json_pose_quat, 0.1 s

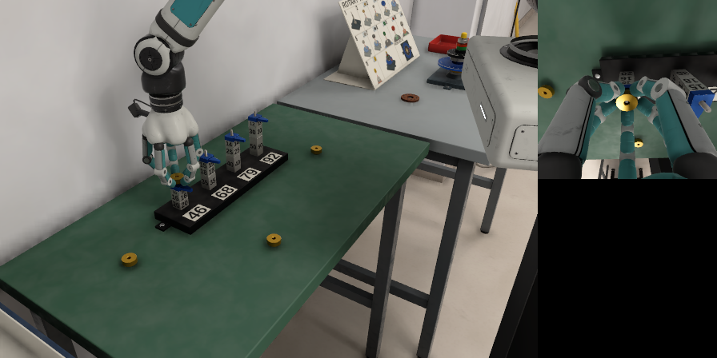R 671 -27 95, 0 0 -100, -98 -20 0, 24, tips 0 -19 147, 18 -6 147, 11 17 147, -12 17 147, -20 -7 147. Base. Camera 295 741 599, 20 -83 -53, -97 -22 -2
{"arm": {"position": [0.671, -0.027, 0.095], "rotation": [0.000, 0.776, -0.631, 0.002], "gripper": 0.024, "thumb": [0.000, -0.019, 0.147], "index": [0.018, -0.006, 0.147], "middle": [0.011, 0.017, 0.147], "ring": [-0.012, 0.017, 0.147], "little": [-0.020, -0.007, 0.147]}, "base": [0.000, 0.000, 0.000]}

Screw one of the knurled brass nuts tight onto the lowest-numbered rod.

{"arm": {"position": [0.671, -0.026, 0.096], "rotation": [-0.001, 0.813, -0.582, 0.002], "gripper": 0.025, "thumb": [0.000, -0.020, 0.146], "index": [0.019, -0.006, 0.146], "middle": [0.011, 0.017, 0.146], "ring": [-0.014, 0.017, 0.146], "little": [-0.020, -0.007, 0.146]}}
